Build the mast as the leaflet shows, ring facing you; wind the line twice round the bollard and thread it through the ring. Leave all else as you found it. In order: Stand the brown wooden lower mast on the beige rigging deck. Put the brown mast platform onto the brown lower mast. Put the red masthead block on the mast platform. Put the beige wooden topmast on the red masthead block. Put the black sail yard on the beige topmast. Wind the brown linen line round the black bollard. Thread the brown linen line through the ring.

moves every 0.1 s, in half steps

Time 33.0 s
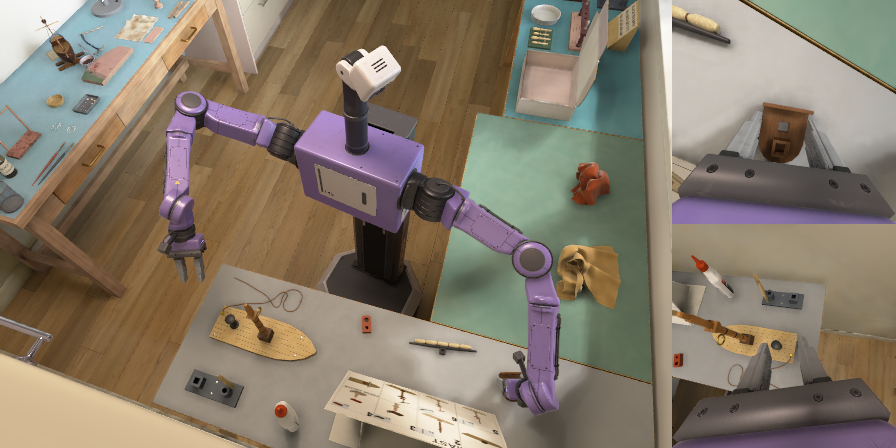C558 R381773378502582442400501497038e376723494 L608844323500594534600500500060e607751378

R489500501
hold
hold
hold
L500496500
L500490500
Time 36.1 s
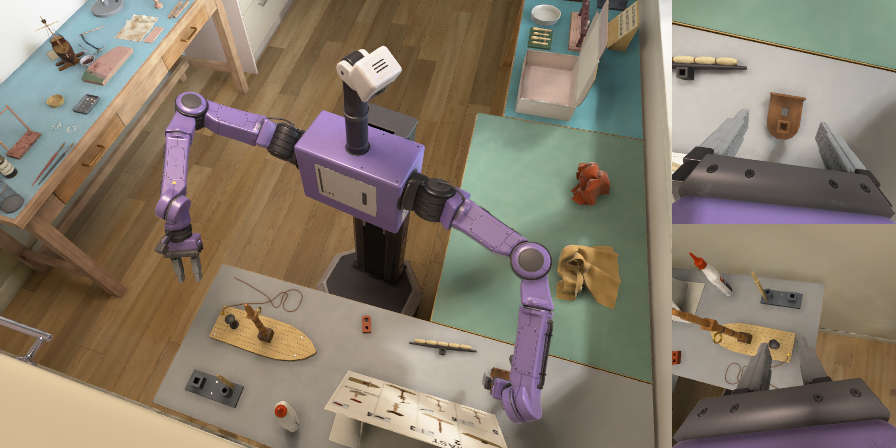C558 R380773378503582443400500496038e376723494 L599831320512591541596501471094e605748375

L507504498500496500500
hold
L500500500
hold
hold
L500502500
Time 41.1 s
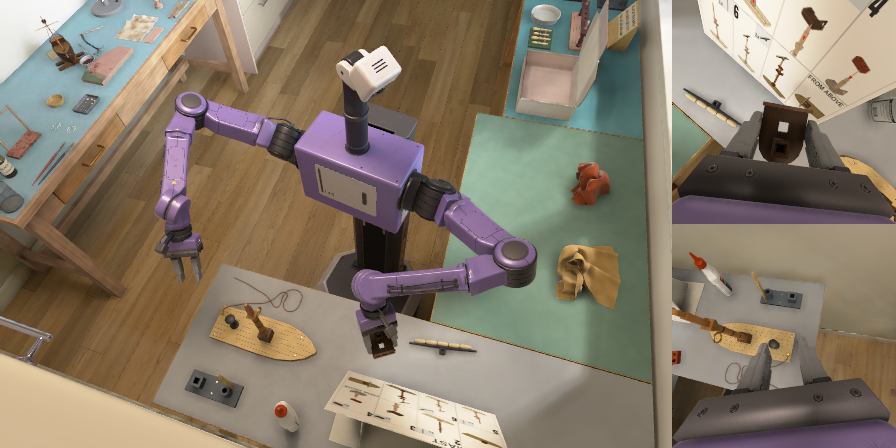C558 R380773379503582443400500496038e376723494 L510793337510590458402502481060e587728364

L364448522501604502500
L364448522501604502500
L363448524501604502500
L365446526501604502500
L364446528501604502500
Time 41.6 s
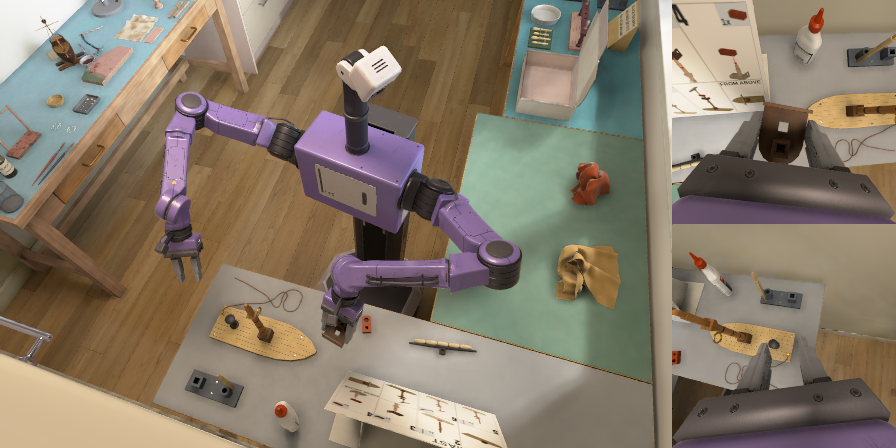C558 R380773379503582443400500496038e376723494 L480782342478591465419502558060e575723361

L366446529501602502500
L368446531501602502500
L370446532503602503500
L374448531503600503500
L378452530503594503500
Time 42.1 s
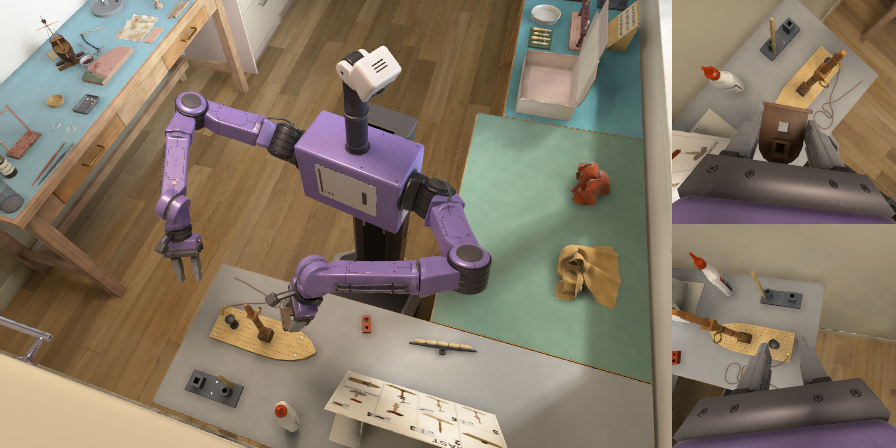C558 R380773379503582443400500496038e376723494 L451770350460591492484502599060e557721358

L391466527501580502500
L407480523501562502500
L431494517501540502500
L453502512501522502500
L474506505
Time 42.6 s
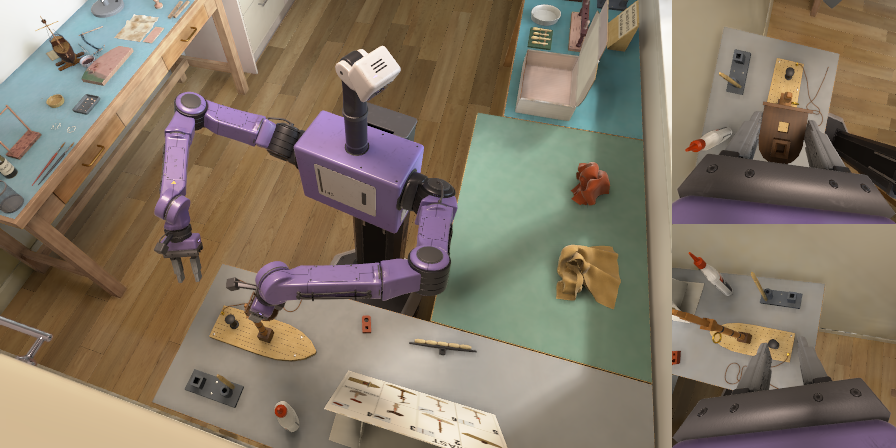C558 R379773379503582443400500496038e376723494 L432767355461591511529501596060e537723358

L487504503
L496502501
hold
hold
hold
L496500501499500504500
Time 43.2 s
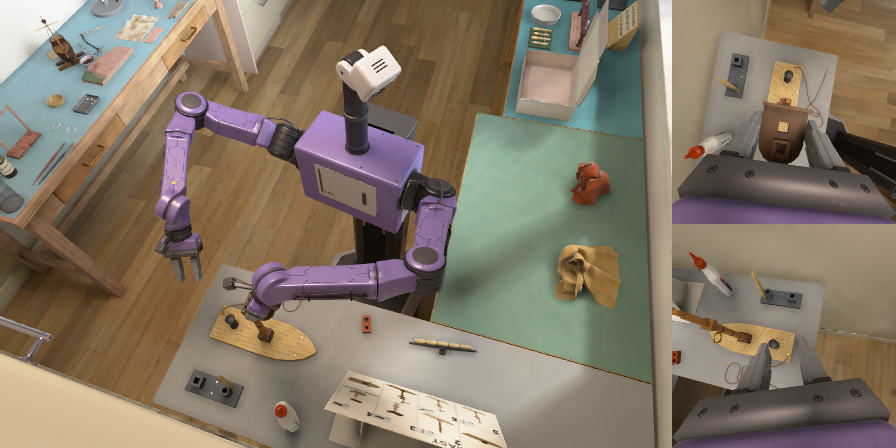C558 R380773379503582443400500496038e376723494 L430767356460591511530501595060e536723358

L489500503496500509500
L479502509492498516500
L470504513488498524500
L465506516487498527500
L465510516488498528500
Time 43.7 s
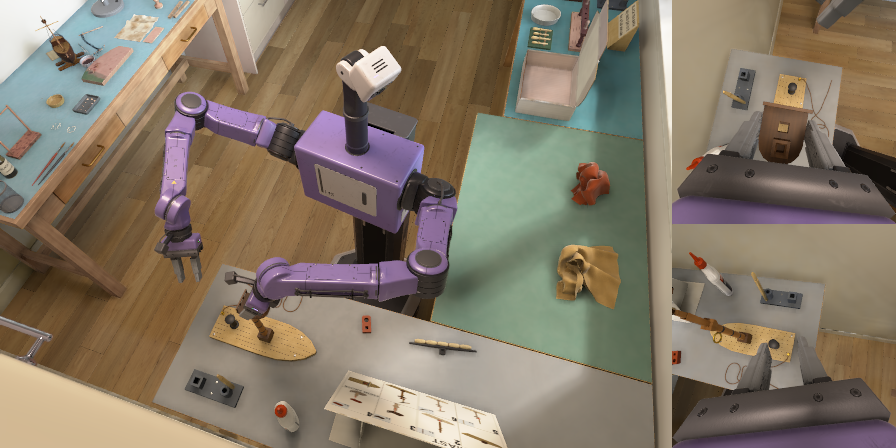C558 R380773379503582443400500496038e376724494 L426768357451587506528509595060e537725357

L474514512490498522500
L483520508494500515500
L495524505
L501524502
L503520503
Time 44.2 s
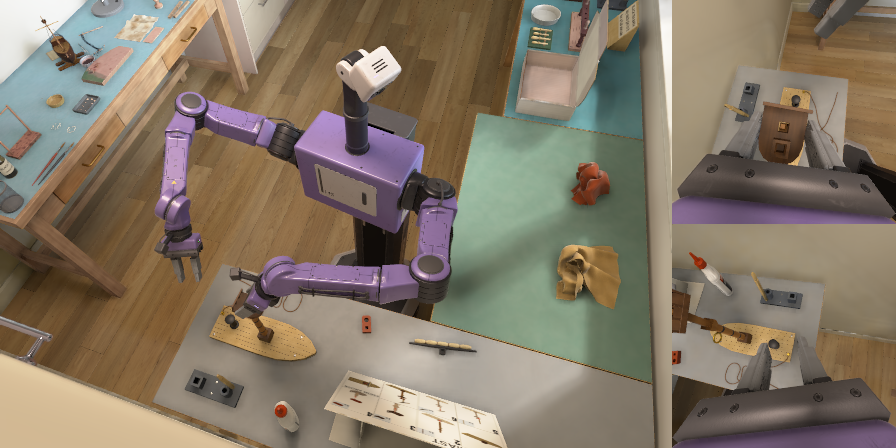C558 R380773379503582443400500496038e376723494 L422772359440580501526518595060e539728356

L504516501
L502512501
hold
hold
hold
L498500499
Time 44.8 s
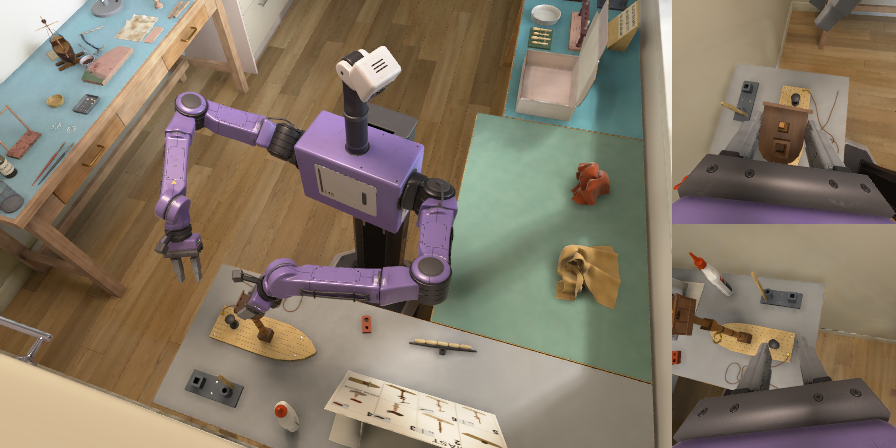C558 R380773379503582443400500496038e376723494 L422775359440580501526518595060e539729355

L496500499
L495500497
L495500497
L495502497
L498504499
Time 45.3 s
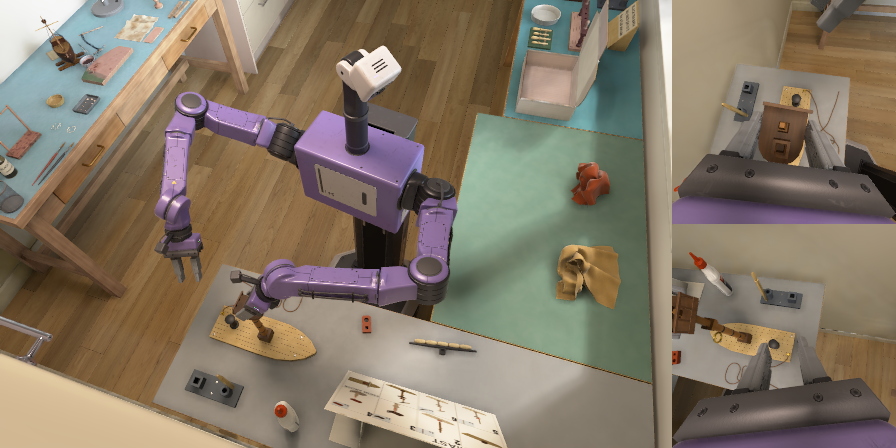C558 R380773379503582443400500496038e376723494 L421775359440580501526518595060e538730356

L500508500504500493500
L500508500508500486500
L500506500508500486500
hold
hold
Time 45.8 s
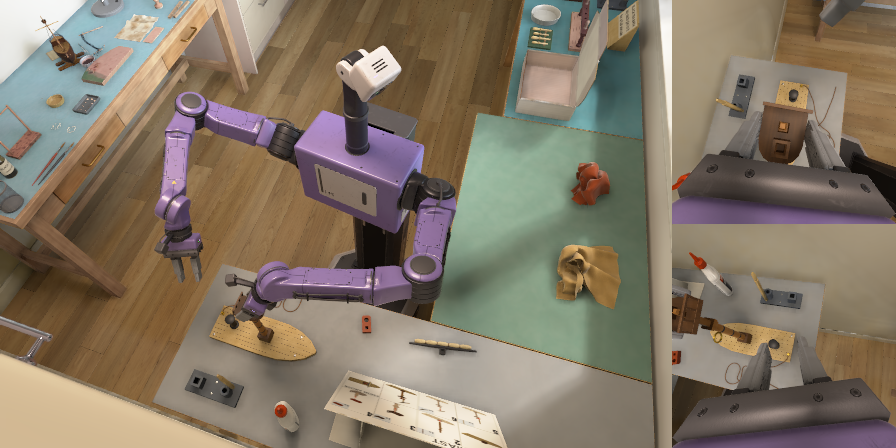C558 R380773379503582443400500496038e376723494 L421776359445584504527513595060e535729356

hold
L500502500501498498500
L500502500503498495500
L500506500504500491500
L500508500507500487500
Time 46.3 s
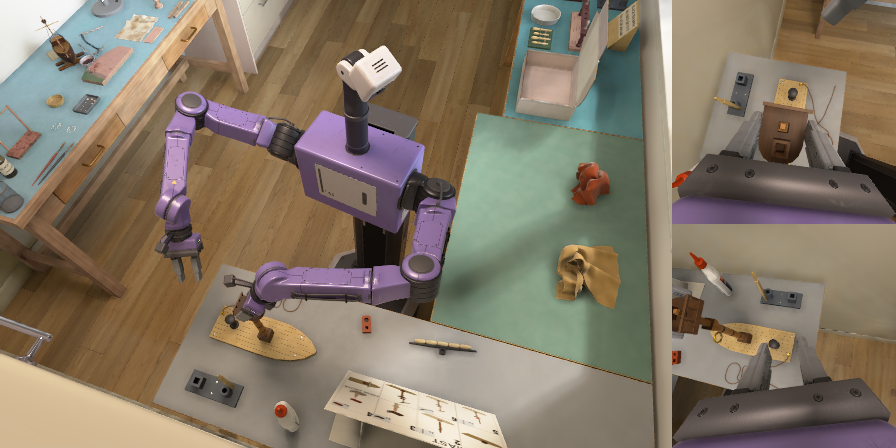C558 R380773379503582443400500496038e376723494 L421776359447585505527511596060e533729357

L500514500508500484500
L500516500508500484500
L500520500507500487500
L500524500504500491500
L500528500
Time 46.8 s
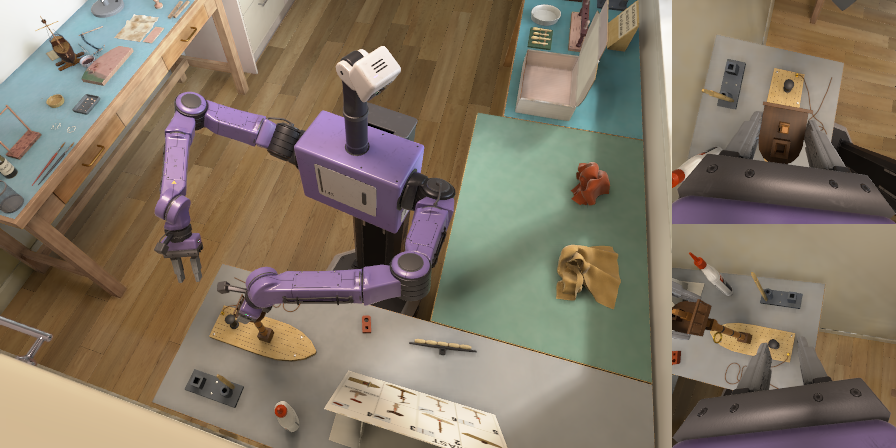C558 R380773379503582443400500496038e376723494 L421780359457590510528502596060e528730358

L502530501
L502530501
L501528498
L500522500
L500518500
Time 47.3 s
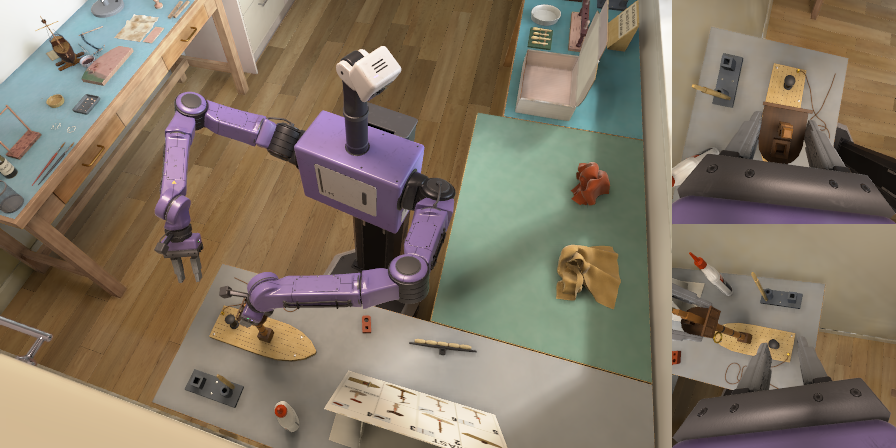C558 R380773379503582443400500496038e376723494 L421787359458590511528501596060e528732358

L500512500
L500508500
hold
L500506500
L500504500
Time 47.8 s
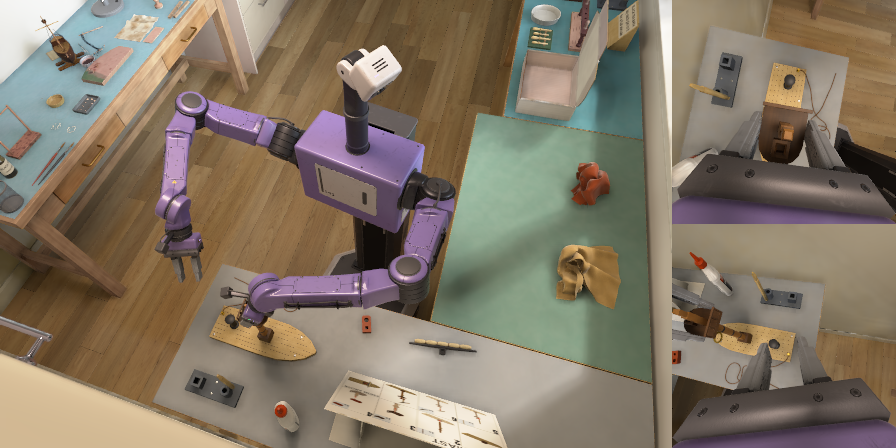C558 R380773379503582443400500496038e376723494 L421788359458590511528501596060e528733357

L500502500
L500500500
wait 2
R504502501500498500540 L500500500500500500522
R512504503500496500540
R529512508500490500540
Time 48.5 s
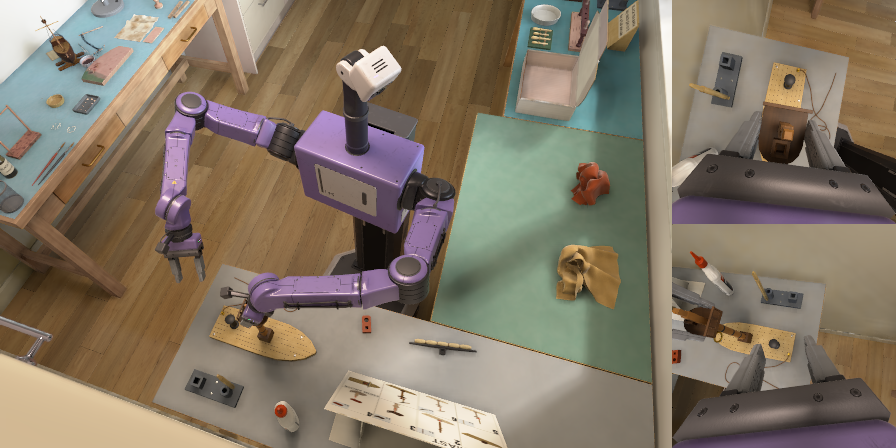C558 R380773379503582443400500495071e376724494 L421788359458590511528501596060e528733358

R551522511500484500519 L501498498
R576534516500476500500 L505490497
R598542522500468500500 L509480498
R614550524500462500500 L518464496
R623552526500458500500 L524452494
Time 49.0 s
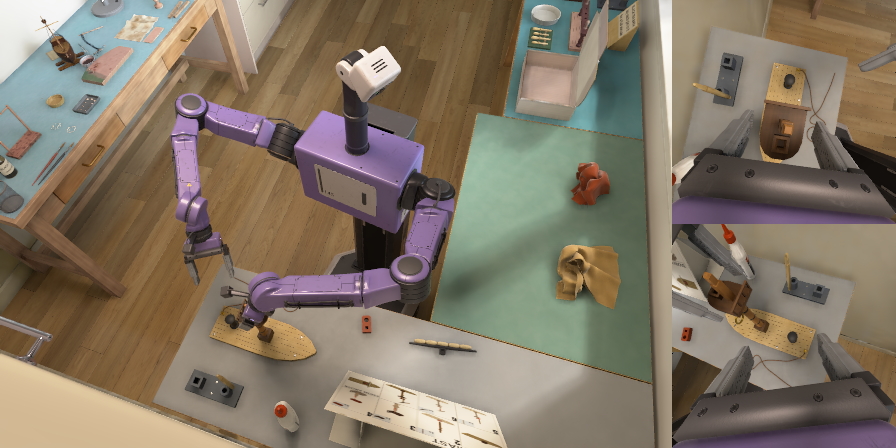C558 R397781382514582445403500476090e375726495 L422785359458590511528501596082e529731357

R626554525501456498500 L537444487
R627556521501456498500 L546446481502500501500
R626558517501456498500 L562456471501500502500
R627558513500454500500 L576468462503500505500
R628560507500454500500 L592482450503502505500
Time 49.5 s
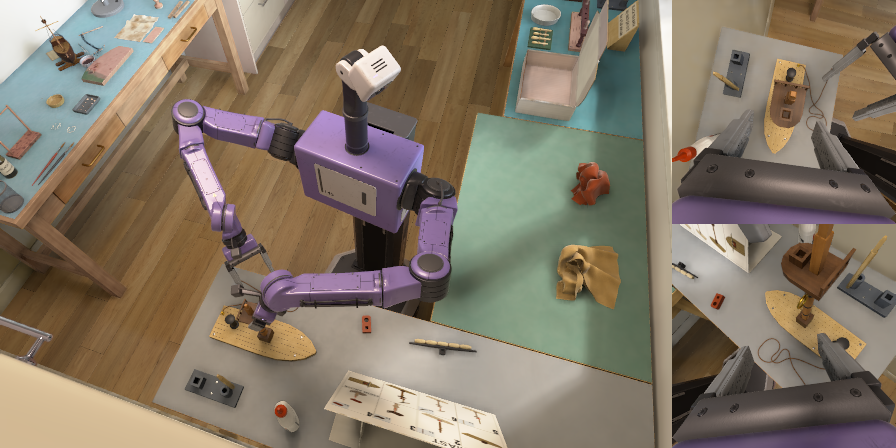C558 R425794387531582453417500445090e375725486 L433774354457589511528501596082e541727356

R628558503500454500500 L602490442503502505500
R627560496501454498500 L605498441503500505500
R623560489501454498500 L600500444503500505500
R621562482499452498500 L583500454503500503500
R620562478499452498500 L566500464503502503500
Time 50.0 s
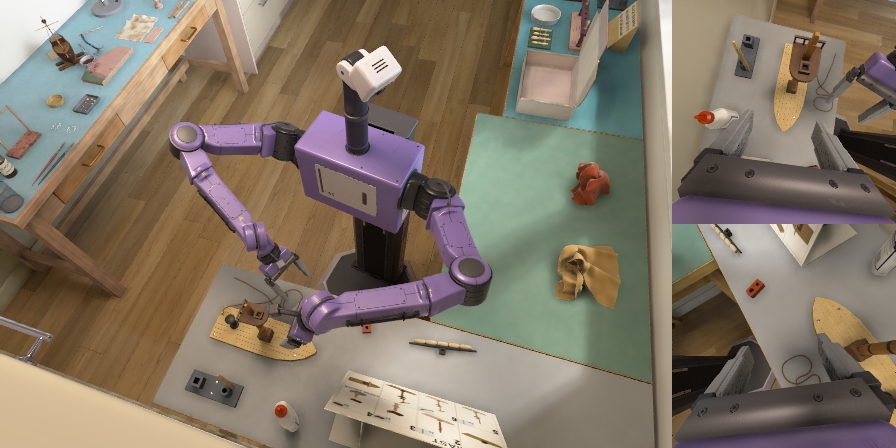C558 R453807385546582467441501419090e379725461 L455773341453587513528501596082e562730355

R617562471499452498500 L542500476
R614560466498452499500 L524500486
R612560459498454499500e566564383 L510500494
R609560456498454499500e577572390
R605558453499456498500e579576405
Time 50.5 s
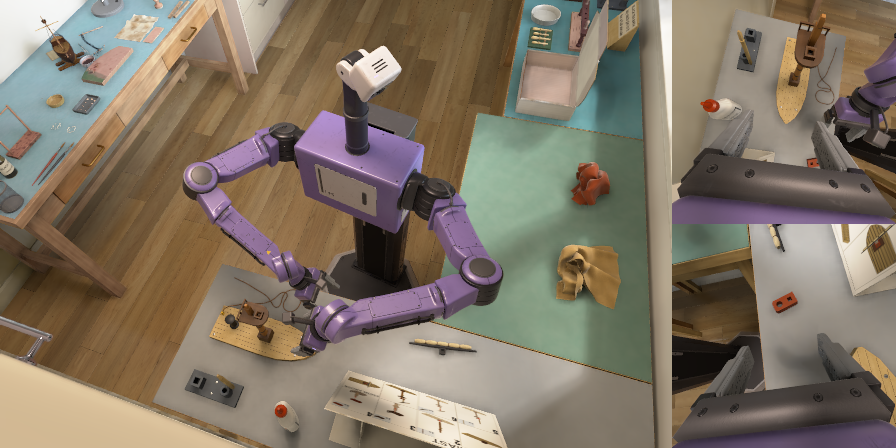C558 R478821378555582486474501403090e391737434 L461773338452587514529500596082e567731356

R599556454501458498500
R584546458498464499500
R567536466498472499500
R543522478498482499500
R524514488498490499500
